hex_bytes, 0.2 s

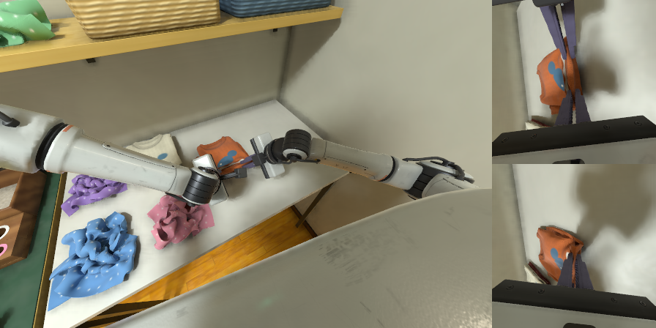R -3 485 379, -48 78 39, 38 59 -71, 7. L -97 485 329, -2 78 63, 38 59 -71, 7. Base. Head -20 52. Camera 1310, 0 79 61, 100 0 0

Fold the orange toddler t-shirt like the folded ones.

7FA82C7F183F7F17FBF2E80682B7F284D7F981EF79800800800800800
